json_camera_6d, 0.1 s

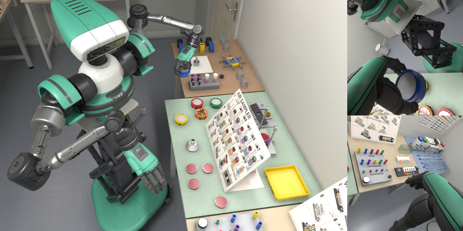R -78 190 896, -1 69 72, 78 46 -43, 96, tips 15 -12 123, 21 106 124, 4 106 125, -13 107 122, -28 104 102. L 54 -241 1499, 8 76 64, 74 -48 47, 67, tips 15 -5 124, 24 -87 125, 6 -86 125, -10 -42 56, -22 -42 51. Base. Camera 1188, 2 -69 -72
{"right": {"position": [-0.078, 0.190, 0.896], "rotation": [0.630, -0.556, 0.542, 0.776, 0.464, -0.427], "gripper": 0.096, "thumb": [0.015, -0.012, 0.123], "index": [0.021, 0.106, 0.124], "middle": [0.004, 0.106, 0.125], "ring": [-0.013, 0.107, 0.122], "little": [-0.028, 0.104, 0.102]}, "left": {"position": [0.054, -0.241, 1.499], "rotation": [-0.668, -0.440, 0.600, 0.740, -0.477, 0.475], "gripper": 0.067, "thumb": [0.015, -0.005, 0.124], "index": [0.024, -0.087, 0.125], "middle": [0.006, -0.086, 0.125], "ring": [-0.010, -0.042, 0.056], "little": [-0.022, -0.042, 0.051]}, "base": [0.000, 0.000, 0.000]}

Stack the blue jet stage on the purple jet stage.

{"right": {"position": [-0.074, 0.190, 0.897], "rotation": [0.630, -0.554, 0.544, 0.776, 0.465, -0.425], "gripper": 0.096, "thumb": [0.015, -0.012, 0.123], "index": [0.021, 0.106, 0.124], "middle": [0.004, 0.106, 0.125], "ring": [-0.013, 0.107, 0.122], "little": [-0.028, 0.104, 0.102]}, "left": {"position": [0.058, -0.240, 1.501], "rotation": [-0.669, -0.442, 0.598, 0.740, -0.474, 0.477], "gripper": 0.052, "thumb": [0.016, -0.018, 0.124], "index": [0.023, -0.080, 0.125], "middle": [0.006, -0.081, 0.124], "ring": [-0.011, -0.042, 0.056], "little": [-0.022, -0.042, 0.051]}, "base": [0.013, 0.020, -0.085]}
